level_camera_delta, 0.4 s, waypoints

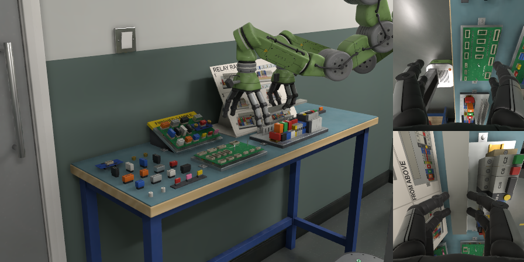R 347 436 1787, 1 100 1, 68 0 -74, 32, tips 18 -24 146, 18 24 146, -18 24 146, -18 -24 146. L 154 382 1395, 0 100 0, -66 0 75, 126, tips 18 74 147, 18 -74 147, -18 -74 147, -18 74 147. Base. Camera 545, 0 29 96, 100 1 0

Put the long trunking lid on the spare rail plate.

R462539448499499501485t500506498i500491498m500491498r500509498 L500500500500500499500 B500500500
